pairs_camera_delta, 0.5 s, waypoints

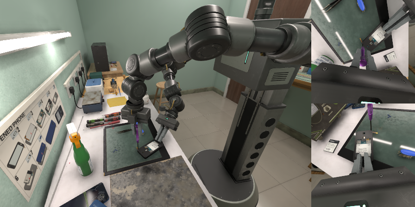R 16 178 705, -47 85 -25, -79 -29 54, 8. L -79 126 616, 0 88 48, 95 14 -26, 16. Camera 521, 0 -88 -48

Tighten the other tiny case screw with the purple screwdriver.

R: position x=-1 y=+3 z=+2 rotation rx=+0.3 ry=+0.1 rz=-0.2 grip=+1 | L: position x=-2 y=-3 z=-1 rotation rx=+0.0 ry=-16.0 rz=-8.8 grip=-15
